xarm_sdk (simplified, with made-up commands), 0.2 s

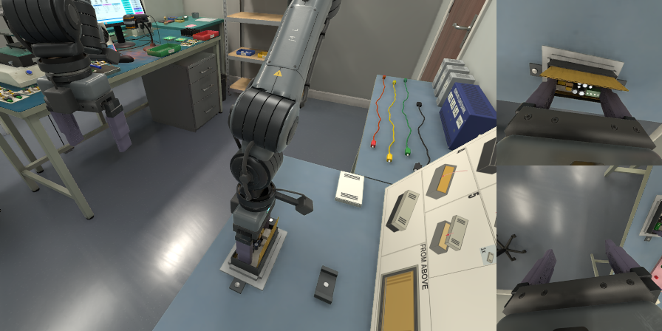R 503 48 230, 0 0 -100, 0 100 0, 94. L 535 360 37, 0 0 -100, 97 -25 0, 80. Base. Camera 849 402 493, -77 -14 -62, -18 98 1
right.set_servo_cartesian([503.2, 48.2, 230.1, -180.0, 0.0, 180.0])
right.set_gripper_position(850)
left.set_servo_cartesian([534.9, 359.8, 37.3, 179.8, 0.0, 75.5])
left.set_gripper_position(728)
base.move(0.0, 0.0, 0.0)

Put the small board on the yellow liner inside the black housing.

right.set_servo_cartesian([503.2, 48.3, 230.1, -180.0, 0.0, 180.0])
left.set_servo_cartesian([534.7, 359.8, 27.3, 179.8, -0.1, 75.5])
left.set_gripper_position(687)
base.move(-0.1, 0.1, 0.0)
